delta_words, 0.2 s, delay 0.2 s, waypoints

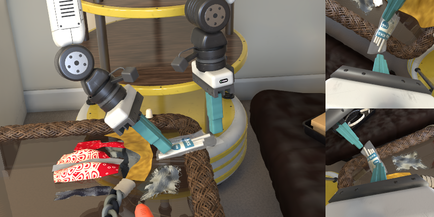R -24 654 965, 67 74 -8, -12 0 -99, 0. L 91 643 1016, 7 99 -8, -36 10 93, 0. Camera 681, -2 50 86, 100 4 0

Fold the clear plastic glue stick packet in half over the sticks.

R down 2 cw 1 L left 30 up 40 near 20 tipaway 2 cw 11 tipleft 4 open 34
